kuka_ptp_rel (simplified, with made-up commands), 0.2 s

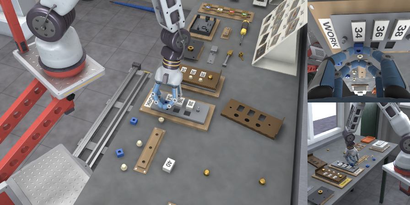R joints 55 35 129 -42 26 51, 430 -373 55, -28 -12 -95, 40 -91 0, 17, tips 18 -16 146, 18 16 146, -18 6 142, -18 -6 142. Torso joints 459. Base. Camera -115 -864 830, 49 49 -72, 71 -70 1

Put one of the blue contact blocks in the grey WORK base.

PTP_REL {A1 -2.68, A2 2.32, A3 -2.69, A4 -1.35, A5 6.86, A6 2.82}
GRIP(2.4)
